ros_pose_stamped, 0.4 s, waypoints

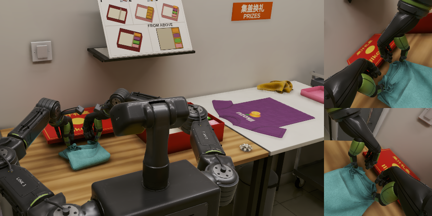R 648 -50 49, 1 13 -99, 89 45 7, 26, tips 15 26 124, 21 67 125, 4 67 125, -12 68 122, -28 70 109. L 649 42 53, 1 -14 -99, -89 45 -7, 26, tips 15 -26 125, 21 -67 125, 4 -67 125, -13 -68 122, -28 -70 110. Base. Camera -659 384 731, 80 -46 -37, -49 -87 4
right_pose: {position: {x: 0.6477, y: -0.0497, z: 0.0493}, orientation: {x: -0.520, y: -0.852, z: -0.059, w: 0.031}}
right_gripper: {position: 0.0259}
right_thumb: {thumb_x: 0.0149, thumb_y: 0.0264, thumb_z: 0.1242}
right_index: {index_x: 0.0208, index_y: 0.0672, index_z: 0.1254}
right_middle: {middle_x: 0.0036, middle_y: 0.0673, middle_z: 0.1255}
right_ring: {ring_x: -0.0124, ring_y: 0.0679, ring_z: 0.1218}
right_little: {little_x: -0.0280, little_y: 0.0697, little_z: 0.1094}
left_pose: {position: {x: 0.6489, y: 0.0420, z: 0.0531}, orientation: {x: 0.521, y: -0.850, z: 0.063, w: 0.035}}
left_gripper: {position: 0.0261}
left_thumb: {thumb_x: 0.0148, thumb_y: -0.0262, thumb_z: 0.1248}
left_index: {index_x: 0.0210, index_y: -0.0672, index_z: 0.1252}
left_middle: {middle_x: 0.0040, middle_y: -0.0675, middle_z: 0.1253}
left_ring: {ring_x: -0.0127, ring_y: -0.0678, ring_z: 0.1216}
left_little: {little_x: -0.0277, little_y: -0.0697, little_z: 0.1095}
base: {forward: 0.0000, left: 0.0000, turn_left: 0.000}

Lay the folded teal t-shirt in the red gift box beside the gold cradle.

right_pose: {position: {x: 0.6549, y: -0.0491, z: 0.0633}, orientation: {x: -0.520, y: -0.852, z: -0.059, w: 0.032}}
right_gripper: {position: 0.0260}
right_thumb: {thumb_x: 0.0150, thumb_y: 0.0261, thumb_z: 0.1242}
right_index: {index_x: 0.0208, index_y: 0.0673, index_z: 0.1253}
right_middle: {middle_x: 0.0036, middle_y: 0.0668, middle_z: 0.1252}
right_ring: {ring_x: -0.0124, ring_y: 0.0671, ring_z: 0.1218}
right_little: {little_x: -0.0279, little_y: 0.0699, little_z: 0.1094}
left_pose: {position: {x: 0.6551, y: 0.0408, z: 0.0671}, orientation: {x: 0.521, y: -0.850, z: 0.063, w: 0.035}}
left_gripper: {position: 0.0263}
left_thumb: {thumb_x: 0.0149, thumb_y: -0.0260, thumb_z: 0.1248}
left_index: {index_x: 0.0210, index_y: -0.0673, index_z: 0.1252}
left_ring: {ring_x: -0.0126, ring_y: -0.0678, ring_z: 0.1216}
left_little: {little_x: -0.0277, little_y: -0.0699, little_z: 0.1095}
base: {forward: 0.0004, left: 0.0000, turn_left: 0.000}
